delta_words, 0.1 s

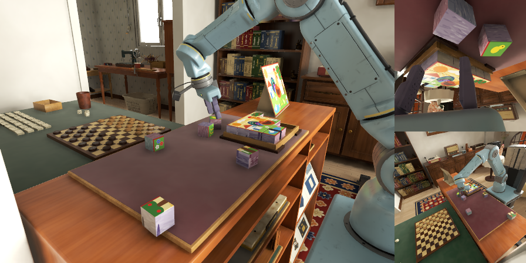R 46 211 781, 30 95 11, -34 0 94, 52. Base. Camera 309, 0 34 94, 100 0 0

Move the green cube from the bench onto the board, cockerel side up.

R right 3 up 1 near 6 tipaway 1 ccw 22 tipright 1 B500500500
